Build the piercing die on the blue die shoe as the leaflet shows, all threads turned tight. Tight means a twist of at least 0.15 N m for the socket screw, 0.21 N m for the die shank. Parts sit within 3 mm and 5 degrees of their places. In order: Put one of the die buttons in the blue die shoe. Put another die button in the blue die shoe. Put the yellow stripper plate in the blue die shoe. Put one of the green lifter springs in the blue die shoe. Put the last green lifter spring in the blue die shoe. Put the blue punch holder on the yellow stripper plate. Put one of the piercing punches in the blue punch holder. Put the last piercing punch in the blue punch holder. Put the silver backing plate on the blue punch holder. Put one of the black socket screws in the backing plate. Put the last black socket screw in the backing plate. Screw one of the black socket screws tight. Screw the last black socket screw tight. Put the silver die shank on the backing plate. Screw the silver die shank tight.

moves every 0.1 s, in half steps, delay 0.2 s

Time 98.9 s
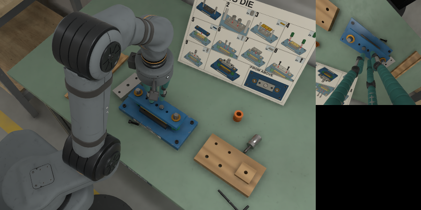C561 R488706374497600503422499438021e468595331

R460496544501558509500
R460498544502558511500
R460500541502558511500
R460502541501558512500
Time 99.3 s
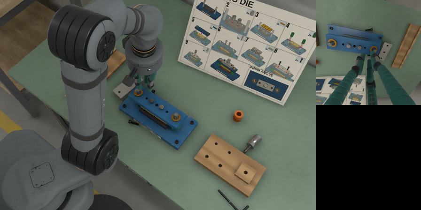C561 R479705383493600506403494478021e465595335

R460506544501558512500
R461512546499558510500
R460520541498558511500
R462530540499558513500
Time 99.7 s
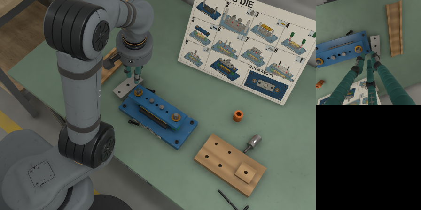C561 R471705392488599510403486522021e462595341

R465548538501550512500
R473570532499538510500
R483572521499526506500
R491556511499514503500
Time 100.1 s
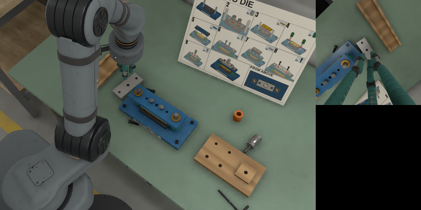C561 R462714401485598514421480558021e461598351

R493532504501506502500
R498512501
hold
R502500499502500499500
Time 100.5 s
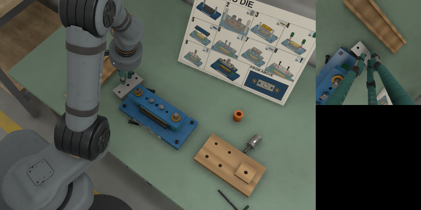C561 R460725403484598514428478566021e462604361

hold
hold
hold
hold
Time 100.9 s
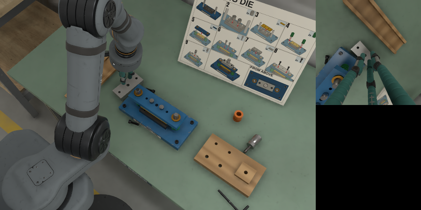C561 R460725403484598515428478566021e463604361

hold
R500500500500500500520
hold
hold
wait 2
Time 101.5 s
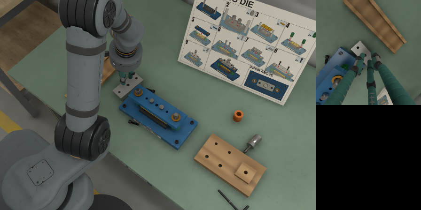C561 R460725403484598515428478566028e463604361

hold
R498510501
R495526503
R494530506
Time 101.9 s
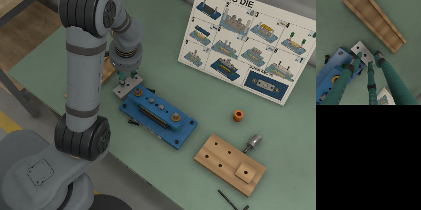C561 R460725403484598515428478566041e463604361

R496522505
R498510501
hold
R502500499
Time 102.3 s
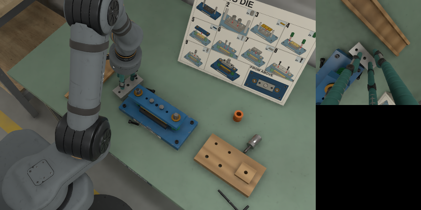C561 R459731404484598515428478566041e463607365

hold
hold
R498502501
R498508501
R500512500
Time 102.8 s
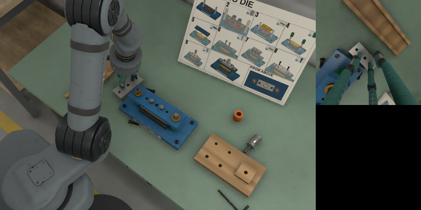C561 R460731404484598515428478566041e463607365

R500512500
R500512500
hold
R496512505
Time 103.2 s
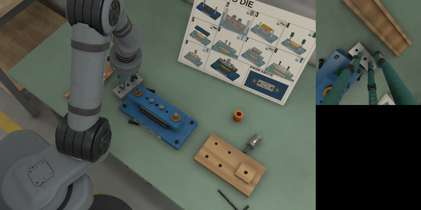C561 R459732404484598515428478566041e464608366

R490510514
R481510522501500502500
R473510528
R472510531
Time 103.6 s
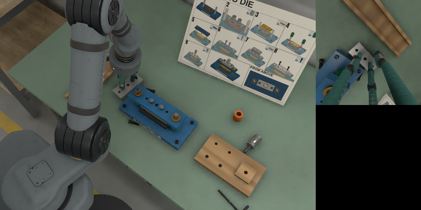C561 R459732404485598514428479566041e463608367

R474510529
R501502502500500500500
hold
hold
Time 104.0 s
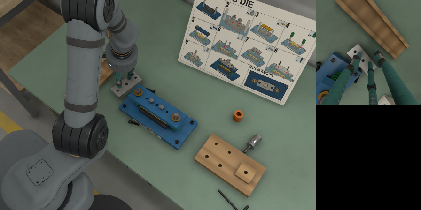C561 R456732407485598514428480566041e461608369

hold
hold
R499502503500500500540
R501502502500500500540
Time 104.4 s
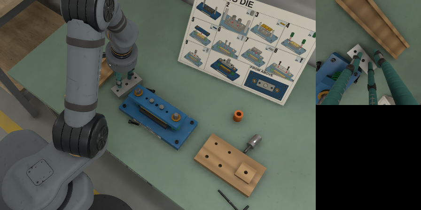C561 R456732407485598513428480566041e461608369

R500502500501500502540
R500502500
R500502500500500500500
hold
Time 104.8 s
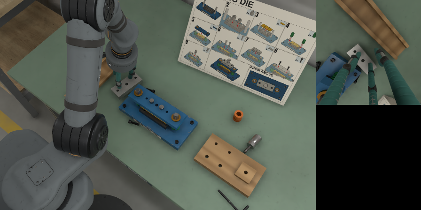C561 R456732407485598513428480566057e461608369

hold
hold
hold
hold
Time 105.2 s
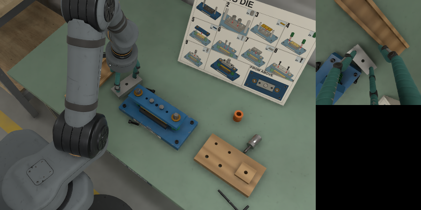C561 R456732407485598513428480566082e461608369

R500498500
R502482499
R503466498499502498500
R518470488489508491500
R534482479481514482500
